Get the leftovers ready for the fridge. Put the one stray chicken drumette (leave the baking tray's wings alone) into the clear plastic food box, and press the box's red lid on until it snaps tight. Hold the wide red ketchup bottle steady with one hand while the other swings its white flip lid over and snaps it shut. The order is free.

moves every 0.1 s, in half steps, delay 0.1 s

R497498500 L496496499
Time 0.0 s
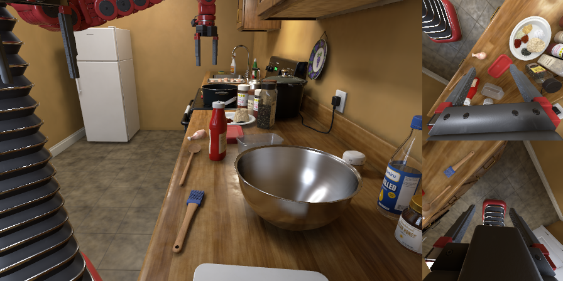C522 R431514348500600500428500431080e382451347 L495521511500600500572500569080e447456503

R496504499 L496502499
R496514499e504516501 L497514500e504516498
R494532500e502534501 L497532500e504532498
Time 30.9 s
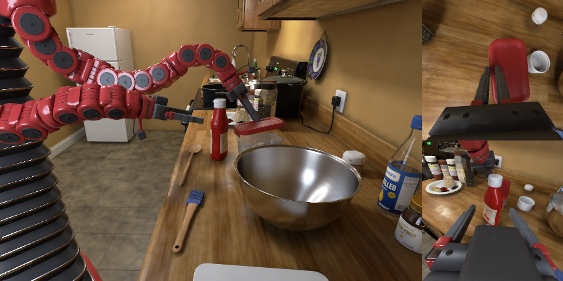C522 R488554436585529543545500411080e381547406 L542565464557582492522476405011e456525464

L497504500498500499500
L497514500497500497500
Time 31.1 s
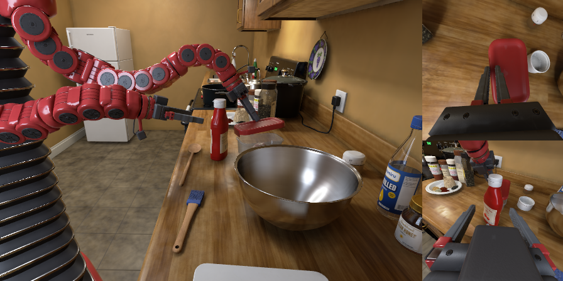C522 R488554436585529543545500411080e381547406 L542565464557582492522476405011e456525464

L497526500
L497532500
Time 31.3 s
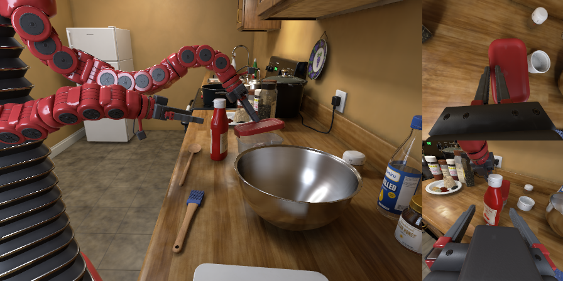C522 R488554436585529543545500411080e381547406 L542566464557582491521475406011e456526464

L497532500
L496528499
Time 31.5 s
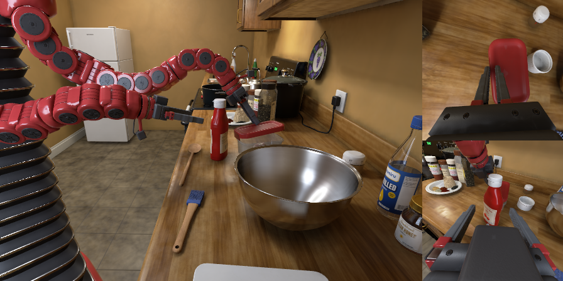C522 R488554436585529543545500411080e381547406 L542569464557581491521475406011e455528464

L500516497
L501508496
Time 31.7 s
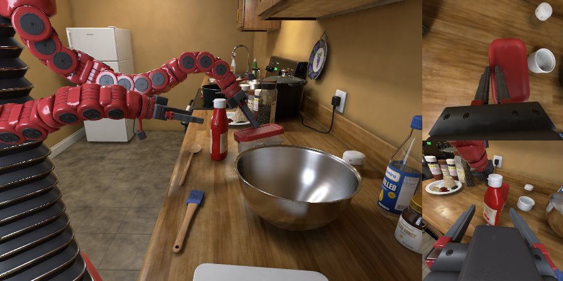C522 R488554436585530543545500411080e381547406 L542572464557582491521475406011e455530464

L504500495502500501500
L505500494503500503500
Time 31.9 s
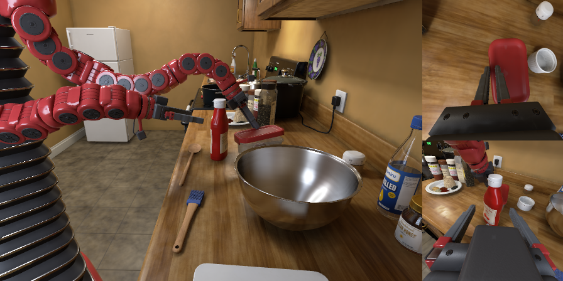C522 R488554436585529543545500411080e381547406 L542573464557581491521475406011e455530464

L505502494505500504500
L505504494506500508500
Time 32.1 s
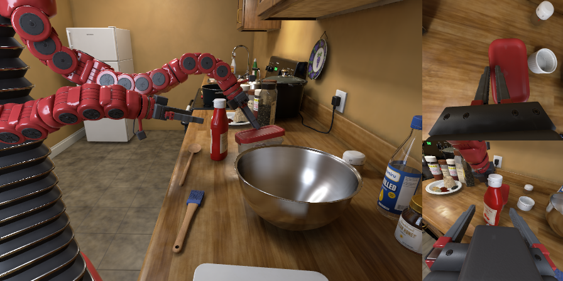C522 R488554436585529543545500411080e381547406 L543573463557582492521476405011e456529464

L505504494506500511500
L505502497508500512500
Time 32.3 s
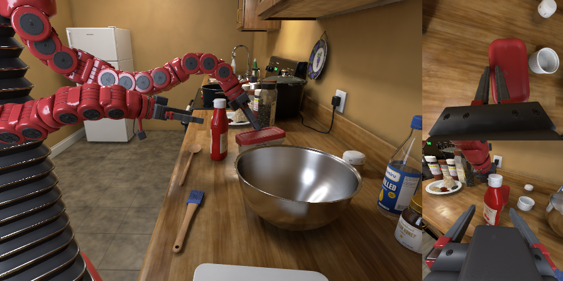C522 R488554436585529543545500411080e381547406 L543574463555583493522478405011e457528464

L504504498505500512500
L503508500502500513500
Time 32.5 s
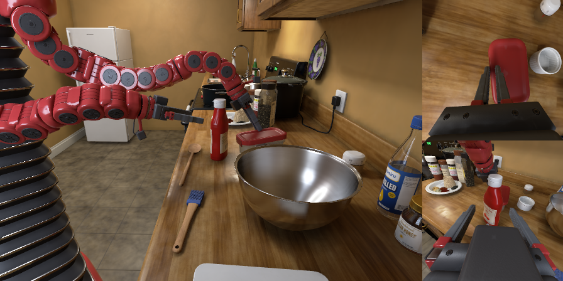C522 R488554436585529543545500411080e381547406 L544574462552585495523481405011e459525464

L503506500499500513500
L502504501498500511500
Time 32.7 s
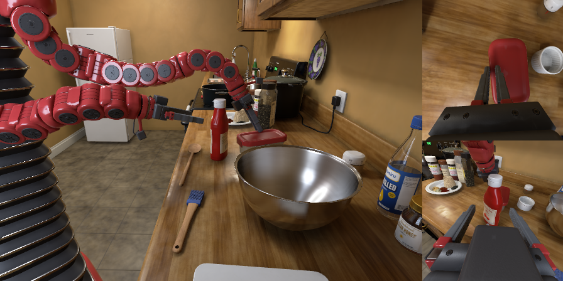C522 R488554436585529543545500411080e381547406 L545575462549587496523482404011e461522465

L499502502
hold
